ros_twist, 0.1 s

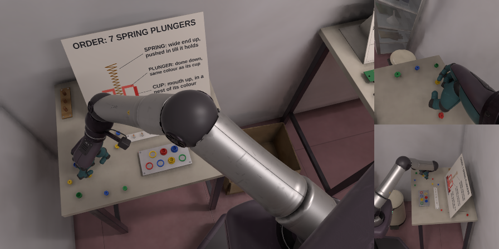R 328 537 31, 0 0 -100, -67 74 0, 17, tips 17 25 107, 17 69 108, 6 44 74, -10 41 66, -21 39 59. Base. Camera -7 271 898, 47 -3 -88, -10 -100 -2

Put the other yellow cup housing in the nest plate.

twist: {linear: {x: -0.008, y: 0.030, z: -0.056}, angular: {x: 0.01, y: 0.00, z: -0.05}}
gripper: {position: 0.017}
thumb: {thumb_x: 0.000, thumb_y: 0.000, thumb_z: 0.000}
index: {index_x: 0.000, index_y: 0.000, index_z: 0.000}
middle: {middle_x: 0.000, middle_y: 0.000, middle_z: 0.000}
ring: {ring_x: 0.000, ring_y: 0.000, ring_z: 0.000}
little: {little_x: 0.000, little_y: 0.000, little_z: 0.000}
cmd_vel: {linear: {x: 0.000, y: 0.000}, angular: {z: 0.00}}
